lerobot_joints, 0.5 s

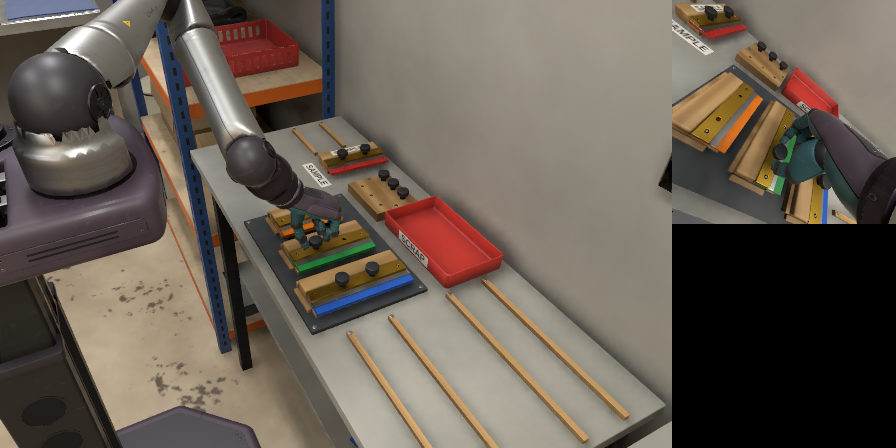R joints -52 83 -52 134 156 64 -108, 406 -6 905, 0 0 -100, 100 0 0, 17, tips 14 25 125, 16 68 125, 6 45 69, -10 41 62, -22 41 56. Torso joints 838. Base. Camera 76 -731 1552, 36 71 -61, 89 -46 0
{"j1.pos": -52.3, "j2.pos": 83.2, "j3.pos": -51.9, "j4.pos": 134.2, "j5.pos": 155.9, "j6.pos": 63.5, "j7.pos": -107.6, "grip.pos": 17, "thumb_x.pos": 14.4, "thumb_y.pos": 24.7, "thumb_z.pos": 124.8, "index_x.pos": 16.0, "index_y.pos": 68.1, "index_z.pos": 125.4, "middle_x.pos": 6.2, "middle_y.pos": 44.8, "middle_z.pos": 69.0, "ring_x.pos": -9.6, "ring_y.pos": 41.2, "ring_z.pos": 62.5, "little_x.pos": -21.8, "little_y.pos": 40.7, "little_z.pos": 55.9, "t1.pos": 838.3, "forward.pos": 0.0, "left.pos": 0.0, "turn_left.pos": 0.0}

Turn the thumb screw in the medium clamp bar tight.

{"j1.pos": -52.3, "j2.pos": 83.2, "j3.pos": -52.0, "j4.pos": 134.2, "j5.pos": 155.9, "j6.pos": 63.5, "j7.pos": -107.6, "grip.pos": 0, "thumb_x.pos": 5.9, "thumb_y.pos": 40.9, "thumb_z.pos": 124.1, "index_x.pos": 26.0, "index_y.pos": 52.1, "index_z.pos": 123.6, "middle_x.pos": 6.1, "middle_y.pos": 44.7, "middle_z.pos": 68.2, "ring_x.pos": -9.7, "ring_y.pos": 41.2, "ring_z.pos": 62.6, "little_x.pos": -21.6, "little_y.pos": 40.7, "little_z.pos": 56.0, "t1.pos": 838.3, "forward.pos": 0.0, "left.pos": 0.0, "turn_left.pos": 0.0}
